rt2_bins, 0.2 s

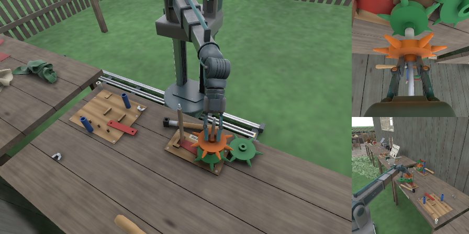R 757 528 908, 66 27 -70, -38 92 0, 27. Base. Camera 1124 645 1465, -53 -38 -76, -51 86 -7

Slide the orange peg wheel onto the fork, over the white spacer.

0 128 128 128 128 128 129 123 128 128 128
